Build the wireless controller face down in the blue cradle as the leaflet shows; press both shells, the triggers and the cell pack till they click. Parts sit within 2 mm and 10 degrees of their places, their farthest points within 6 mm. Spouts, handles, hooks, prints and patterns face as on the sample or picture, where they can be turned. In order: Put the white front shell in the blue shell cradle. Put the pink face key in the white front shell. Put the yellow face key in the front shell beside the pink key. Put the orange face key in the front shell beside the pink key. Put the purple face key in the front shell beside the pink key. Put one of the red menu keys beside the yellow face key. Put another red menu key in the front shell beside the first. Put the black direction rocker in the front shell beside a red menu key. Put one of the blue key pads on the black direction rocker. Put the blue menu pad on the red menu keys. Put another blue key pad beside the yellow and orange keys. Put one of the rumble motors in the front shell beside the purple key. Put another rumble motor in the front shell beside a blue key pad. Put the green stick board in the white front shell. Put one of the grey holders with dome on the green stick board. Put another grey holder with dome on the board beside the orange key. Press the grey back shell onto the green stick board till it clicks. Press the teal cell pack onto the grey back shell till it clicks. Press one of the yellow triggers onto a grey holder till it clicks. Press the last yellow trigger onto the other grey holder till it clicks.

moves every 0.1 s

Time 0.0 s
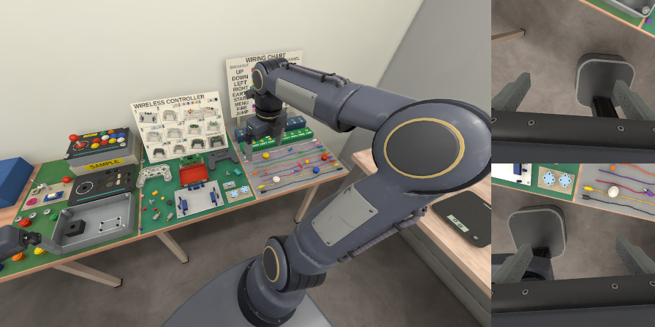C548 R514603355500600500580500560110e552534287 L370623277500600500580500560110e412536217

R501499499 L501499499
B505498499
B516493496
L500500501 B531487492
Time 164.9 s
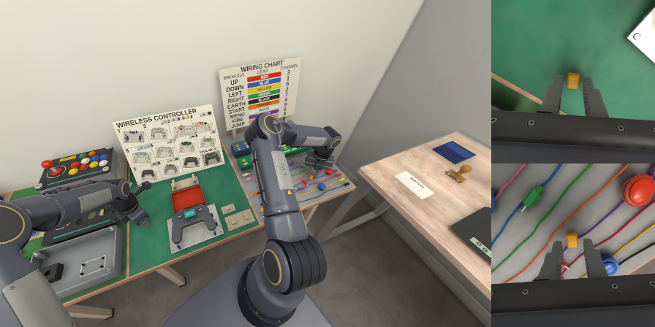C548 R579673386500600500595500469027e513585356 L399677327500600500581500441026e405564271

L500505499
hold
hold
L500499499501500500481
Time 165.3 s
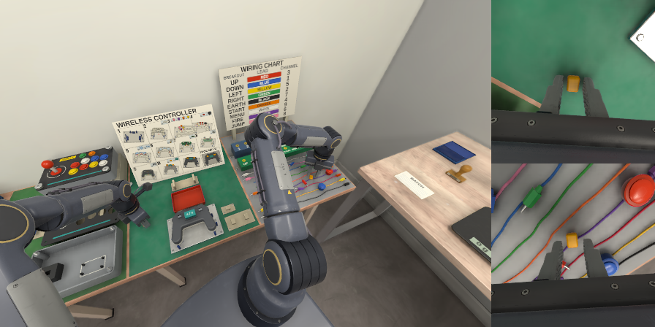C548 R579673386500600500595500469027e513585356 L399678327500600500581500441026e405564272

hold
hold
hold
hold
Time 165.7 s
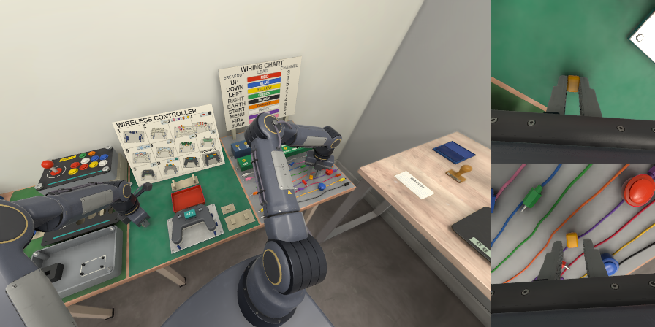C548 R579673386500600500595500469027e513585356 L399678327500600500581501441015e405564271

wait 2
L499495498
L500491498500501500500
L504484499500502500500
L509480500500504500500
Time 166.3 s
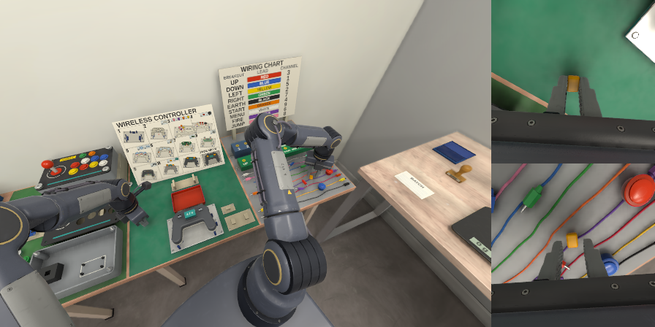C548 R579673386500600500595500469027e513585356 L399675327500600500580501440015e405562270

L518479500500507500500
L527480500500511500500
L535481500499515500500
L540480500500517500500
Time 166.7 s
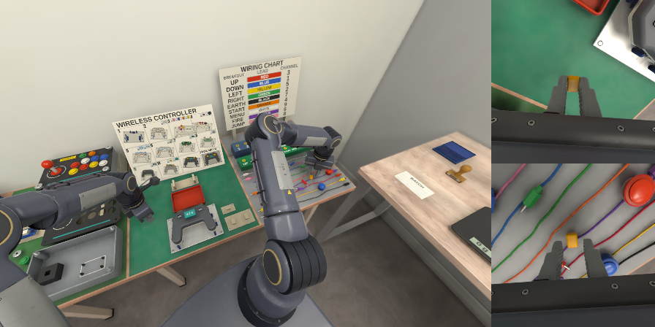C548 R579673386500600500595500469027e513585356 L409667328499600500570501429015e409557268

L544482500500518499500
L544483500500518499500
L540488500500517500500
L537491500500516500500
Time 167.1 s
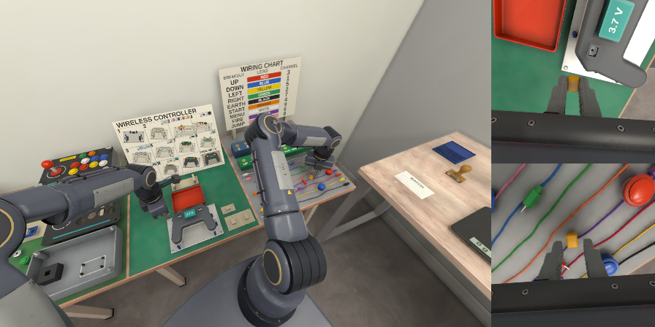C548 R579673386500600500595500469027e513585356 L427660329500600500550500414015e415553267

L529496499500512500500
L520501499500508500500
L510505499500505500500
L504506499
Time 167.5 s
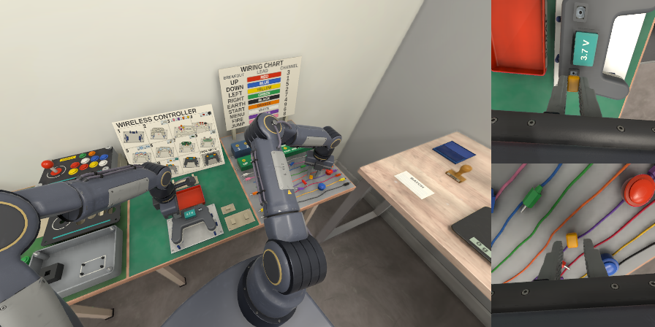C548 R579673386500600500595500469027e513585356 L436660329499600500538500408015e419553269

L501504499
hold
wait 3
L500501499
L500502499
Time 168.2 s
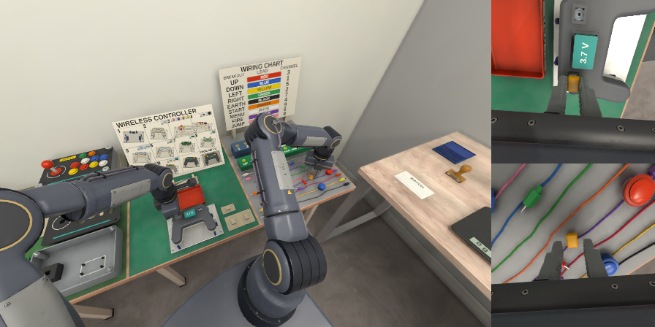C548 R579673386500600500595500469027e513585356 L436661329500600500538500407015e419554270

L500504499500500499500
L500505499
L500505499
L500504499
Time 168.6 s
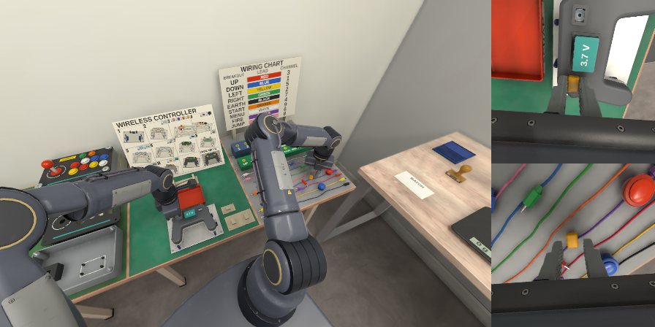C548 R579673386500600500595500469027e513585356 L437664329500600500538500407015e418555271

L500499499
hold
hold
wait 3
L500504499
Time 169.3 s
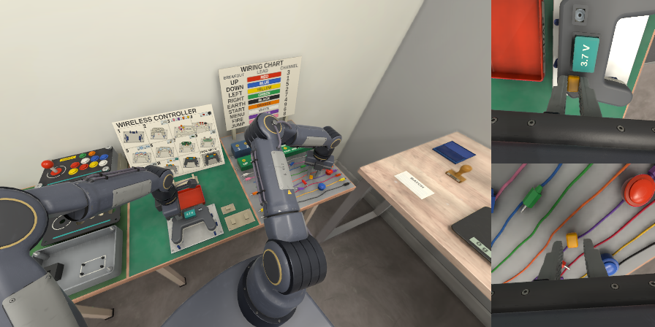C548 R579673386500600500595500469027e513585356 L437663329500600500538500407015e418555271

L500508498
L500511498
L500514498
L499515498
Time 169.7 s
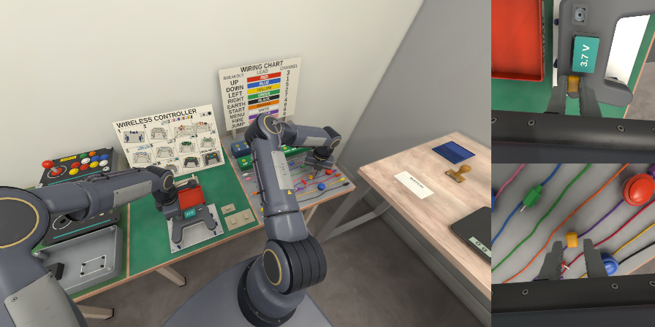C548 R579674386500600500595500469027e513585356 L436664330500600500538500407015e418555272

L500515499
hold
L500514499
L500509499
L500504499
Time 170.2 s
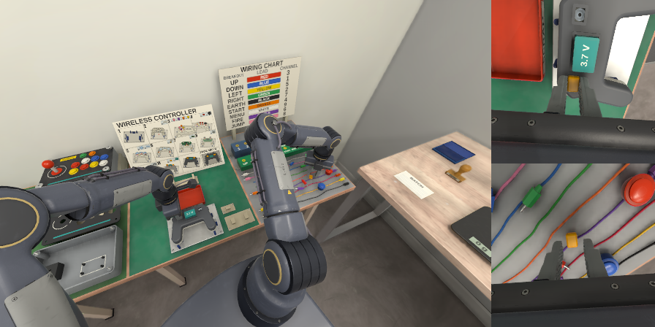C548 R579674386500600500595500469027e513585356 L436664329500600500538500407015e418555272

L500500499
L500498499
hold
hold
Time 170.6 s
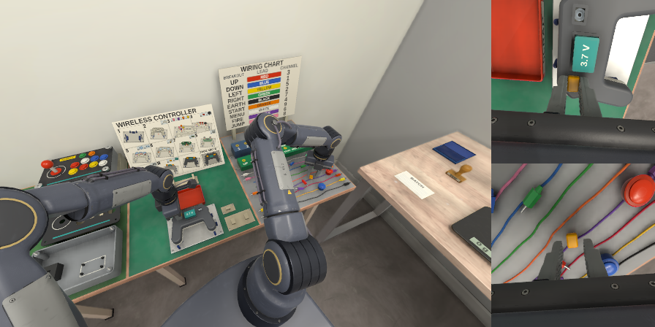C548 R579673386500600500595500469027e513585356 L437664329500600500538500407015e418555271

hold
hold
L500499499
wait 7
L500499499500500500510
L500499499500500500508
hold
hold
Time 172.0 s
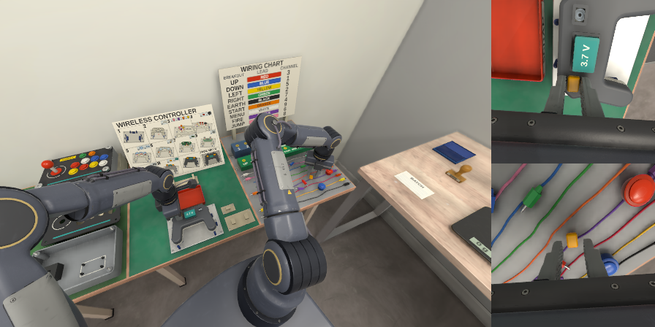C548 R579673386500600500595500469027e513585356 L437664329500600500538500407023e418555271

hold
hold
R500500499 L499499498
R499504499500499500500 L499494498
R499508500500498500500 L499490498
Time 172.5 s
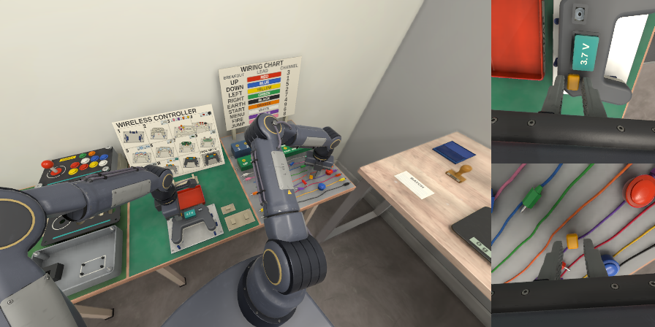C548 R579675386500600500595500470027e513586356 L436662329500600500538500407023e418555270

R499509500 L495486496
R500508499 L488486493501500500540
R500506498 L476491487501500500540
R500503498500500500480 L466496482500500500540
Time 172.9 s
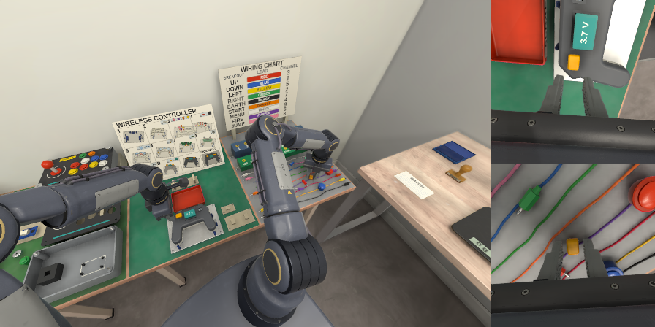C548 R579678386500600500596500471027e513588357 L430658325500600501538500407032e416551265

R499501499 L457500477500500500540
L453502475500500500540
L450505474500500500536
L452506475
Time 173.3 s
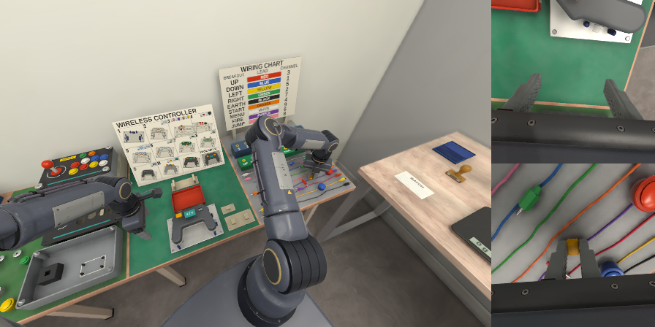C548 R579678386500600500596500471015e514588357 L410659316501600500538500407089e407550256

L457508477
L464508481
L474507486
L484504491
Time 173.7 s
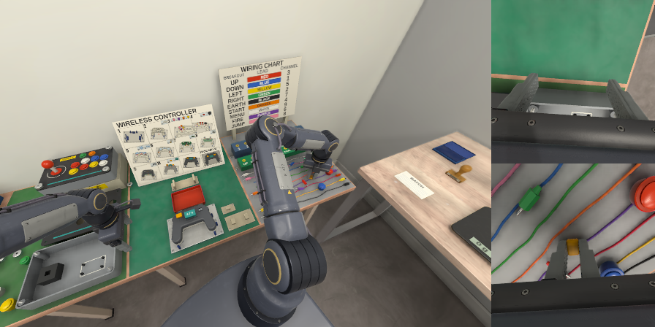C548 R579678386500600500596500471015e514588357 L397663309501600500538500407090e400551251

L494501496
R500498499
R500494499
R499488498501499500500
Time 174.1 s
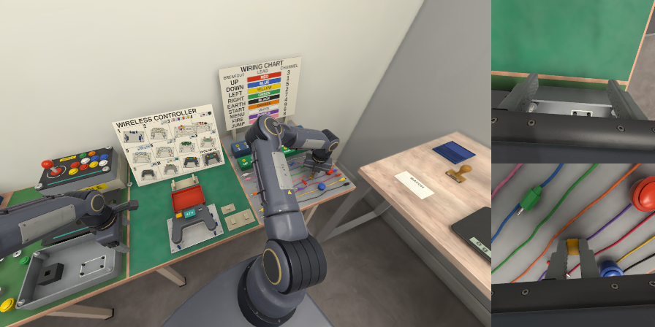C548 R579677386500600500596500471015e514588357 L396663309500600500538500407090e400551250

R494481496500497500500
R487477493500494500500
R478480491500489500500
R471485487500485500500
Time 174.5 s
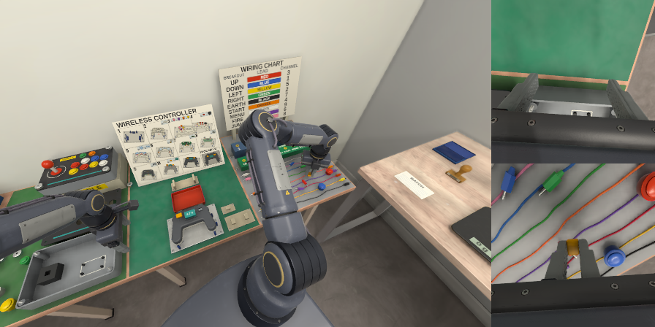C548 R572669383500600500598500483015e509581353 L396663309500600500538500407090e400551250

R465490485500482500500
R463492484500480500500
R462492484500480500500
R462492484500480500500
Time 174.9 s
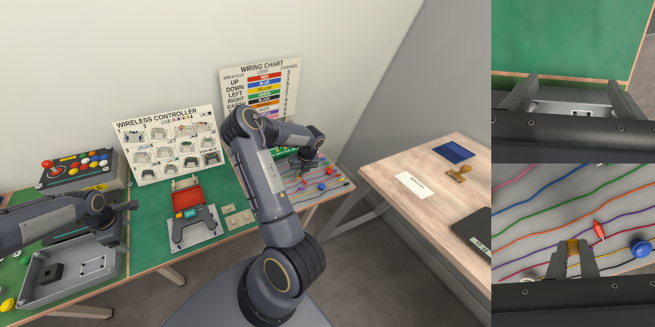C548 R557666377500600501599500510015e498572345 L396663309500600500538500407090e400551250

R462493484500480500500
R462494484499481500500
R462494484499481500500
R463494484500480500500
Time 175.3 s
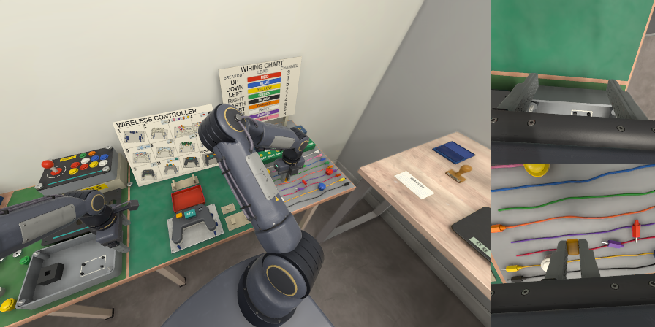C548 R541664371500600500593500538015e487565334 L396663309500600500538500407090e400551250

R462494484500480500500
R462494484500480500500
R462495484500480500500
R463496484500481501500
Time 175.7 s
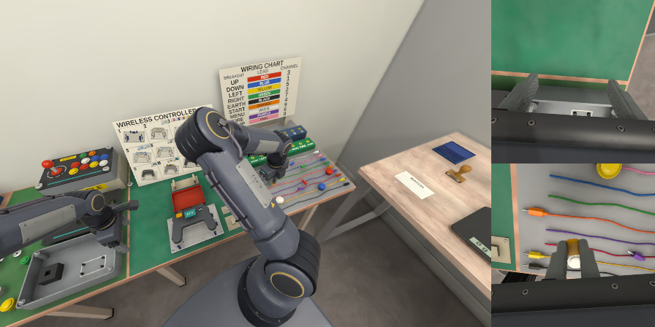C548 R526662365500600500578499563015e480560322 L396663309500600500538500407090e400551250

R462496484500480501500
R462496484500480500500
R462496484500480500500
R463496484499481500500
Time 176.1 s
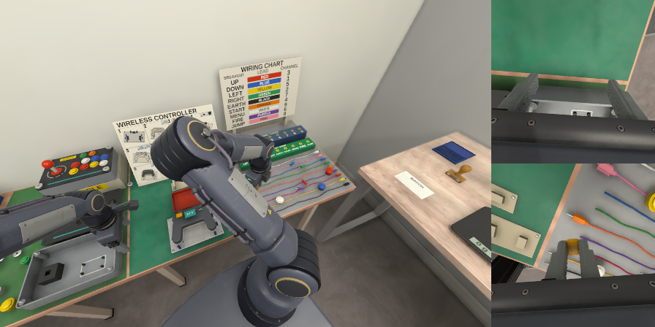C548 R510660358500600500557500582015e474556308 L396663309500600500538500407090e400551250

R462496484499480501500
R463497484500480500500
R463498484500480500500
R463498485500481500500
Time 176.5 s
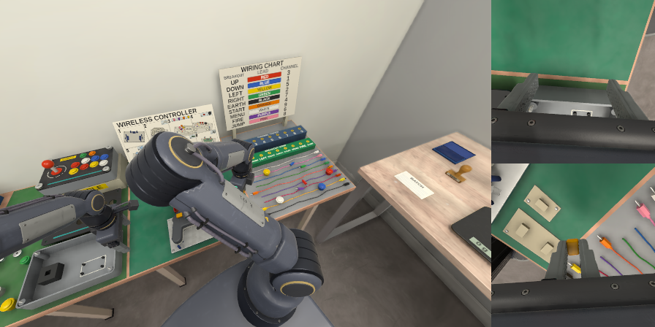C548 R494659352500600500531500595015e470554295 L396663309500600500538500407090e400551250

R462498485500481501500
R463498484500480501500
R463498484500480501500
R462499484500480500500
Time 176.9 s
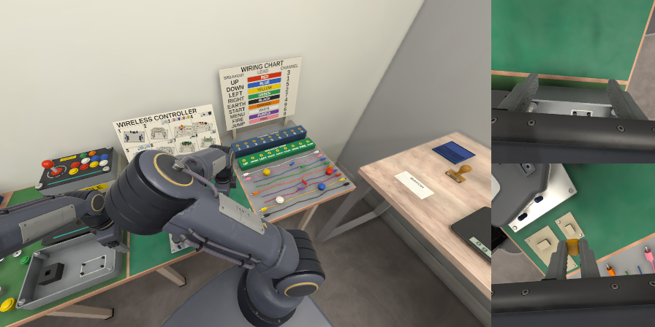C548 R478659346500600500503500600015e469553285 L396663309500600500538500407090e400551250

R462499485500480500500
R463499485500481500500
R463499485500481501500
R466500485500482501500
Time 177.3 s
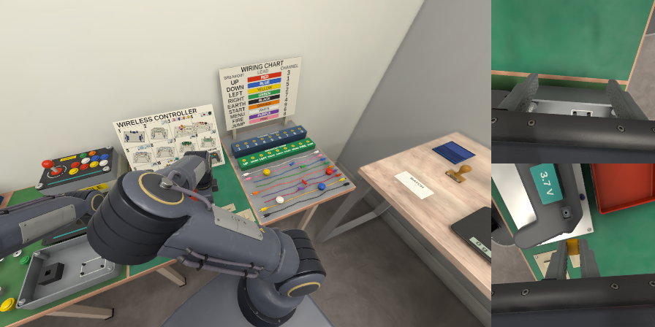C548 R463659340500600500476500597015e467554277 L396663309500600500538500407090e400551250

R473502488500485501500
R480503491500489500500
R489505495500494500500
R495506498500497500500
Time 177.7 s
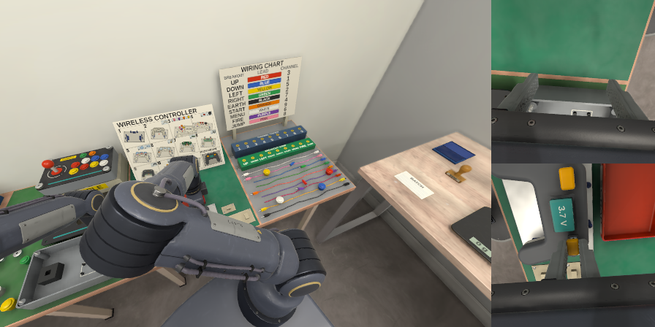C548 R455661337500600500463500593015e466556274 L396663309500600500538500407090e400551250

hold
R501501500
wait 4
L501499500
R502500500
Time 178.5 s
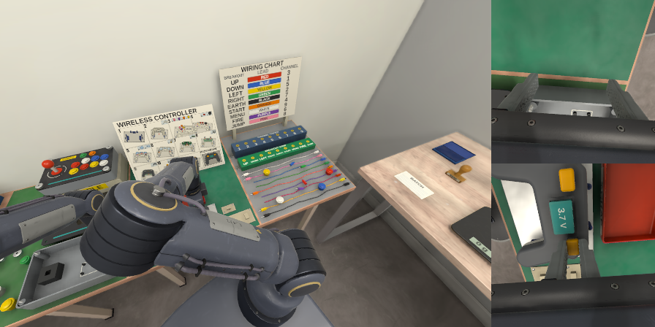C548 R455661337500600500462500593015e466556274 L396663309500600500538500407090e400551250

hold
L502500500
hold
L501499500
hold
R502501500
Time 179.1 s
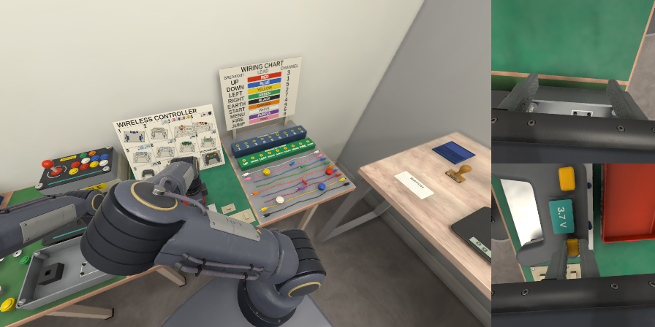C548 R455661337500600500462500593015e466556274 L397663309500600500538500407090e400551251

R502502500
R502504500
R501505500
R501505499
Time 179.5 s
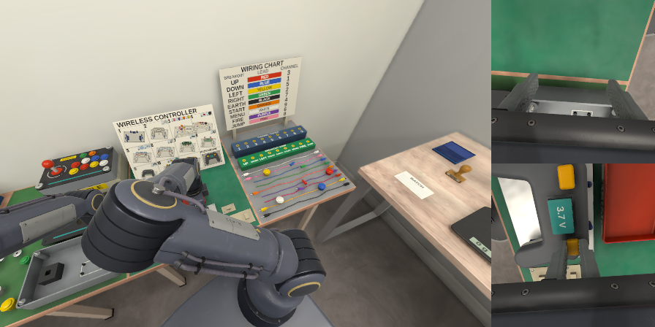C548 R456663337500600500462500593015e465557275 L397663309500600500538500407090e400551251

R501503499
hold
R501499500
hold
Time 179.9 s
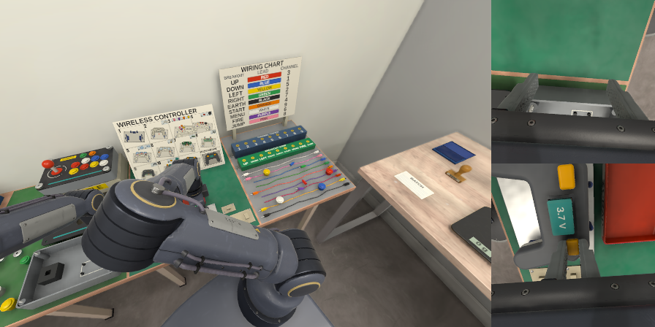C548 R456664337500600500462500593015e465557275 L397663309500600500538500407090e400551251

hold
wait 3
R501504499
R501509499
R501511499
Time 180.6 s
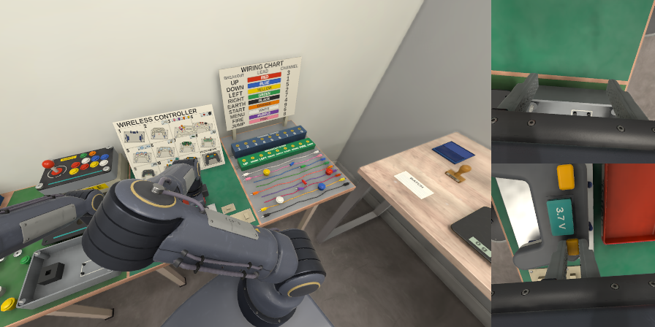C548 R455664337500600500462500593015e464557276 L396663309500600501538500407090e400552251

R501514499
R501514499
R501515499
hold
R501514499
R501509499
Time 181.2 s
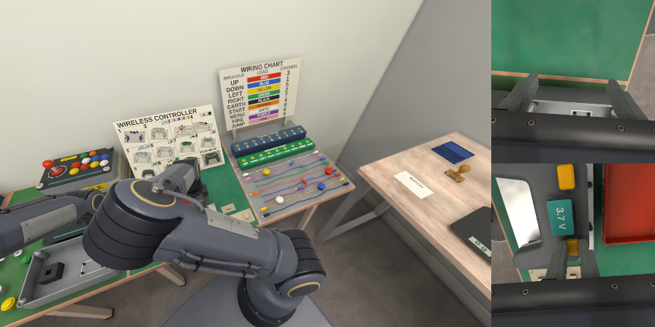C548 R455664338500600500462500593015e464558277 L396663310500600501538500407090e400552252

R501504499
R501501499
R501498499
hold
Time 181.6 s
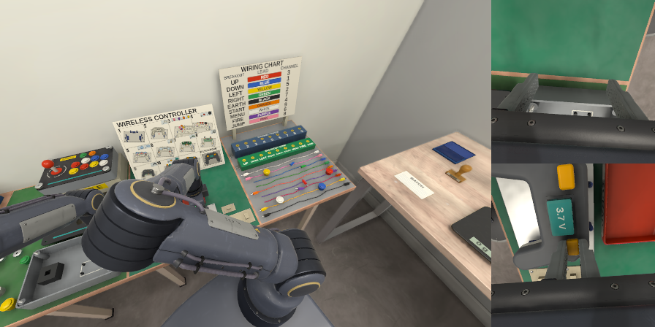C548 R456664337500600500462500593015e465557275 L396663309500600500538500407090e400552251

hold
R501498499500500501510
R501498499500500501508
hold
